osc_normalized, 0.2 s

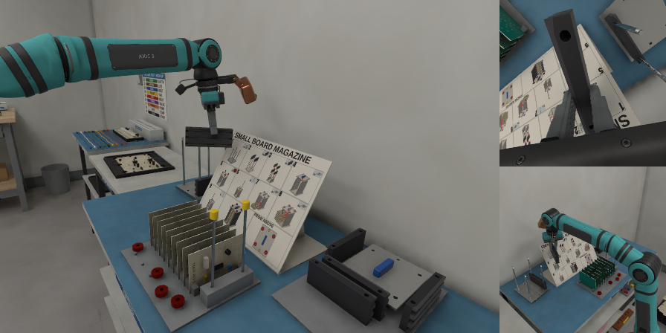R 721 -47 282, 11 -7 -99, 59 81 1, 19. Base. Camera 120 -718 463, 72 61 -32, 66 -75 4

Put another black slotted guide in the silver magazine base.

[0.138, 0.306, 0.028, -0.011, -0.021, 0.191, 0.83, 0.000, 0.000, 0.000]
